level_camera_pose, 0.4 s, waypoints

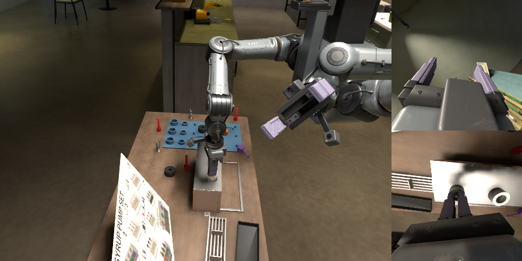R 88 806 999, 0 100 0, -20 0 98, 12. L 168 258 476, -52 -22 -82, -58 80 16, 94. Base. Camera 1748, 2 53 85, 100 -3 0
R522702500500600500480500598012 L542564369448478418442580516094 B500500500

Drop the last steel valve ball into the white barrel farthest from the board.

R522702500500600500480500598023
